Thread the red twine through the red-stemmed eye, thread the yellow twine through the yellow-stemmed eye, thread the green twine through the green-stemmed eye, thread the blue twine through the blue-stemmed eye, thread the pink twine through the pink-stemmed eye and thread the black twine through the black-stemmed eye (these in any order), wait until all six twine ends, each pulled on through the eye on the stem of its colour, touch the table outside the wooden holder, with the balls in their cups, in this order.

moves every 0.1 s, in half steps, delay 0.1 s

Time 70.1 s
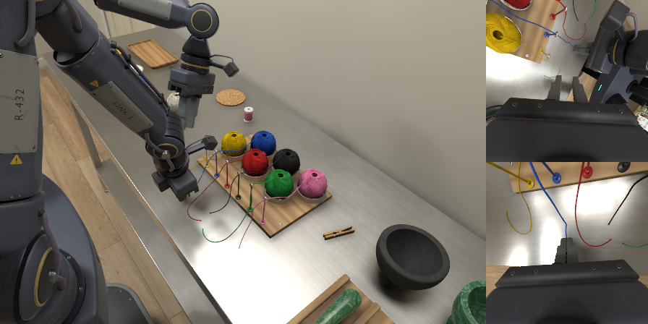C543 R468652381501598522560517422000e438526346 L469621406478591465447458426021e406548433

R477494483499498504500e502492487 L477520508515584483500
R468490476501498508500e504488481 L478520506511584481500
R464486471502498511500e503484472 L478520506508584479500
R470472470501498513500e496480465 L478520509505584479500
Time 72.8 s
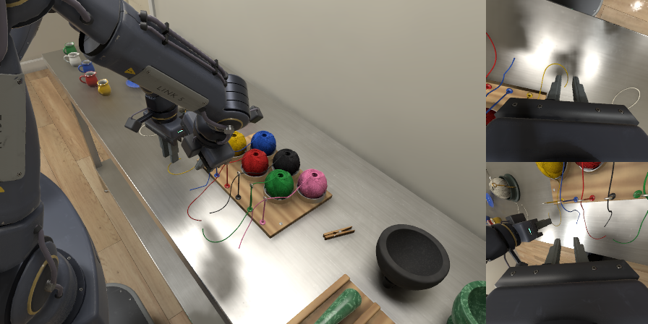C543 R478623381470587539553550431025e449518325 L457650411500600499426501567021e396555445

L499518494
L500514497500498500497
hold
hold
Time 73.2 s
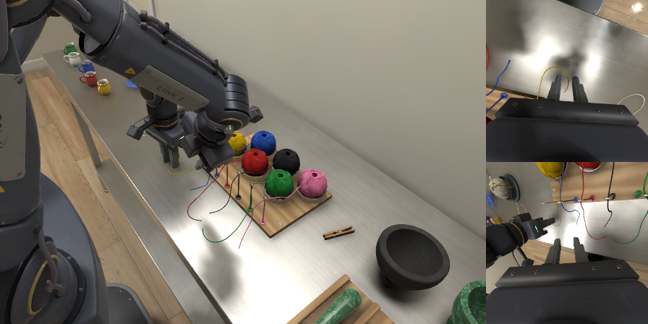C543 R478623381470587539553550431025e449518325 L457654411500600499424500566021e398557445

hold
L498502499501500498497
hold
L498502499500500500497
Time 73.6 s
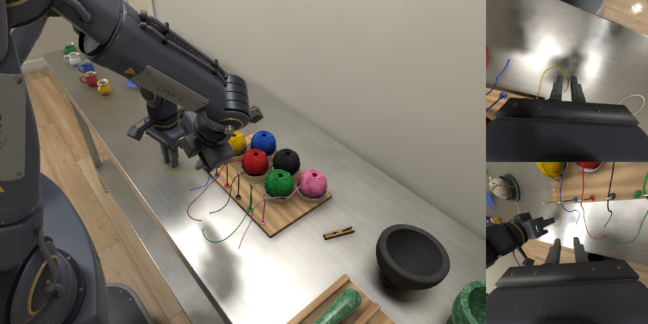C543 R478623381470587539553550431025e449518326 L457654411500600500424500565015e398557444

hold
L498502499500500500497
hold
L498502499500500500497
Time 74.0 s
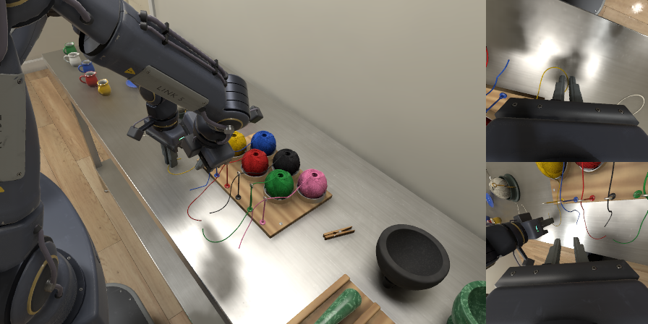C543 R478623381470587539553550431025e449518326 L457654411500600500424500565008e398557444

hold
L498500499
L498492499500494500500
R499500502 L498480499500484500500
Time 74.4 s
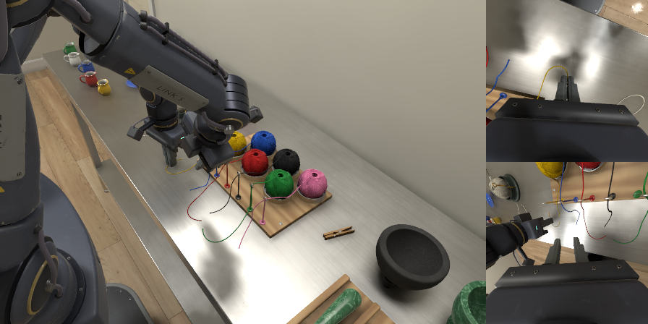C543 R478623381470587539553550431025e449518326 L457654411500600500424500565002e398557444

R498500503503500500500 L501460498500466500500
R499500504 L504446495502448501500e493468485
R499498504504502501500 L508450493504430505500e505470479
R501498508504502501500 L512458491504416508500
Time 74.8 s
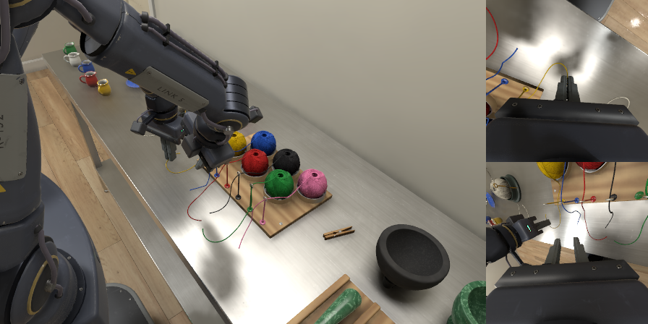C543 R478623382470586540552550431025e449518326 L457648411500600500412500547002e396552442

R500500510504502501500 L512468491503412510500
R502500511506502502500 L513470489500412510500
R501500513508502503500 L511474488500412510500
R501500516508502503500 L513472489498410509500
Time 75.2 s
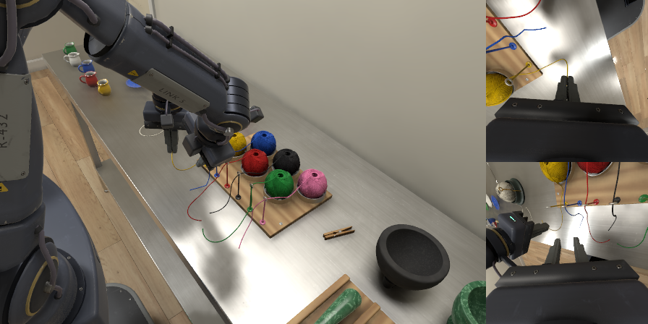C543 R479623384470585544551553432025e451518326 L460640409493600500401493489002e400547437

R500500517509504502500 L513472489497410510500e508492486
R501502518509504502500 L512472491496410509500e504494491
R502502521510504503500 L513474489494410508500
R502500524512504501500 L514474491492410507500
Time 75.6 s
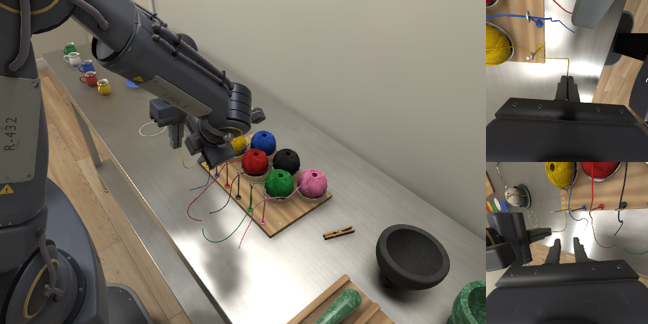C543 R479623388469581549549558434025e453519327 L463635407489599492428486432002e401544433

R502500521512504501500 L516474492490412507500
R500500520510502503500 L518474496488412506500
R501502518509502502500 L523474499485410504500
R501502516509502502500 L530478507480412503500
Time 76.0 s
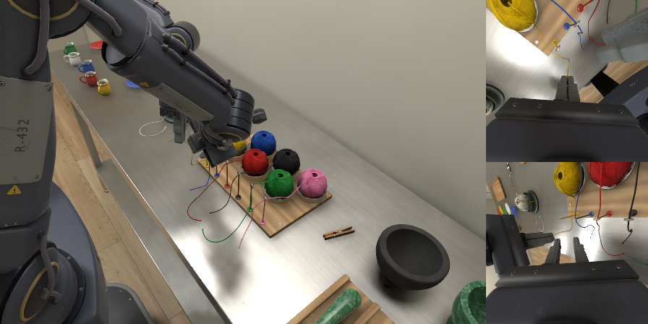C543 R480624392469577556546563438025e456521328 L466630406493598479482478404002e400541431

R501500516507502500500 L541480518473414500500
R501500513506502502500 L555484530466420495500e485522531
R500500510504502501500 L564492542463436490500e488540543
R500500510504502501500 L568500545461446486500e493554550
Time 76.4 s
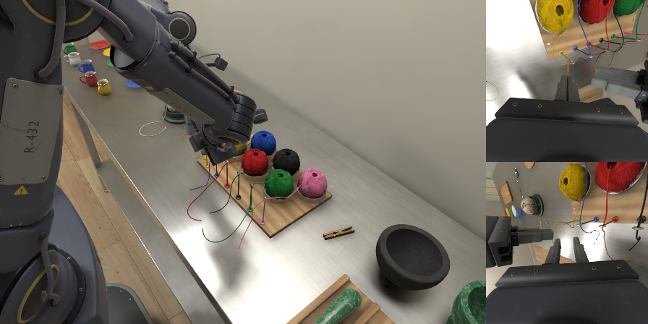C543 R480624396469574560545567441025e458522329 L475626409510592463538462416002e396542434

R498498509504502501500 L560514527465458484500
R499498504504500501500 L548524503470466483500
R500498500503500500500 L529526487481476486500
R500500500 L518518486488484489500
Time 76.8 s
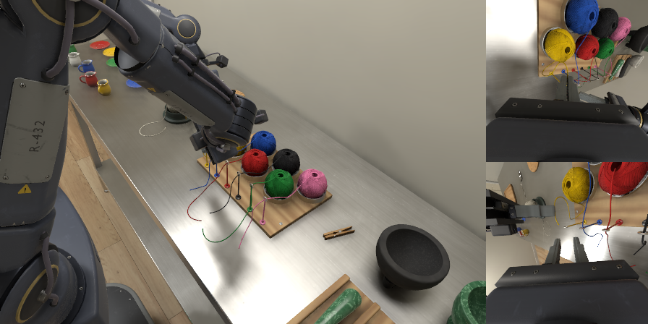C543 R480624398469572562544569442025e459522329 L487629415533579448557439444002e395552443

L509508492495492494500
hold
L498500499
hold
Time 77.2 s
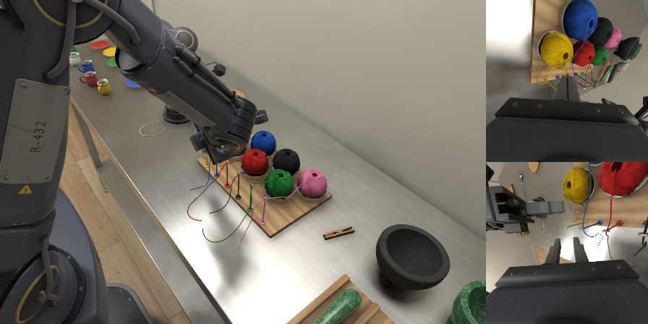C543 R481624398469572563544569442025e459522329 L490631413541574446558434452002e395554445

R498498499
hold
L498498496
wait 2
L500500497
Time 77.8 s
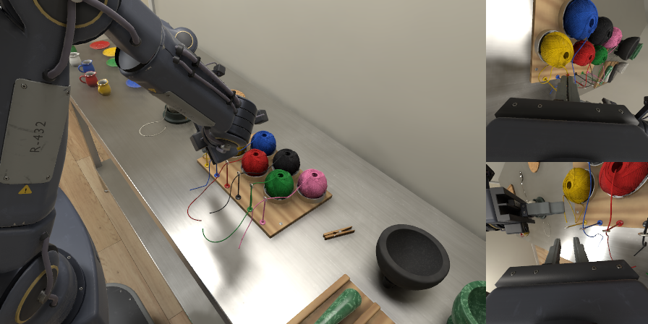C543 R481624398469572563544569442025e459522329 L490631413541574446558434452002e395554445

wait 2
L498498499
R496502502 L494496498
R495508506 L489494495499500502500
R492518514 L486494492
